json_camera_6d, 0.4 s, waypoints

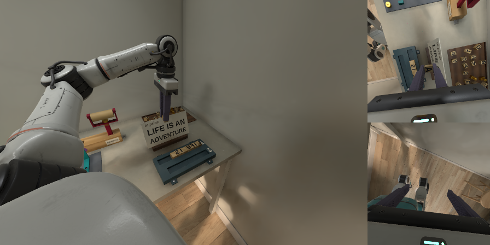R 272 232 65, 0 83 55, 70 40 -59, 128. L -84 -28 533, -11 83 54, -47 -52 71, 27. Base. Head 45 34. Camera 455, 0 -83 -56
{"right": {"position": [0.272, 0.232, 0.065], "rotation": [0.712, -0.389, 0.585, 0.703, 0.396, -0.591], "gripper": 0.128}, "left": {"position": [-0.084, -0.028, 0.533], "rotation": [-0.877, 0.176, -0.447, -0.468, -0.522, 0.713], "gripper": 0.027}, "base": [0.000, 0.000, 0.000], "head": [0.791, 0.590]}

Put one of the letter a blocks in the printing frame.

{"right": {"position": [0.272, 0.232, 0.065], "rotation": [0.712, -0.389, 0.585, 0.703, 0.396, -0.591], "gripper": 0.128}, "left": {"position": [-0.070, 0.099, 0.511], "rotation": [-0.850, 0.200, -0.487, -0.511, -0.533, 0.674], "gripper": 0.000}, "base": [0.000, 0.000, 0.000], "head": [0.789, 0.589]}
